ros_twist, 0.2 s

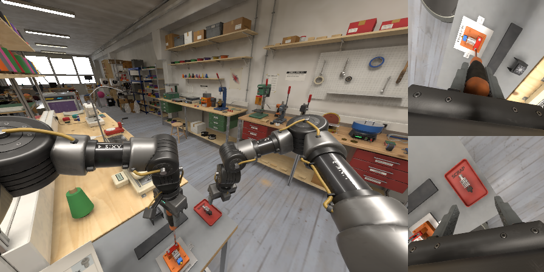R 542 -264 147, 31 0 -95, 0 -100 0, 70. L 475 -48 212, 0 0 -100, 84 54 0, 30. Base. Camera 137 -34 672, 85 -33 -40, -36 -93 0

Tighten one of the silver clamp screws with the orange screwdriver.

right_twist: {linear: {x: 0.000, y: 0.000, z: 0.000}, angular: {x: 0.00, y: 0.00, z: 0.00}}
right_gripper: {position: 0.070}
left_twist: {linear: {x: 0.002, y: -0.005, z: -0.030}, angular: {x: -0.04, y: 0.01, z: 0.07}}
left_gripper: {position: 0.000}
cmd_vel: {linear: {x: 0.000, y: 0.000}, angular: {z: 0.00}}
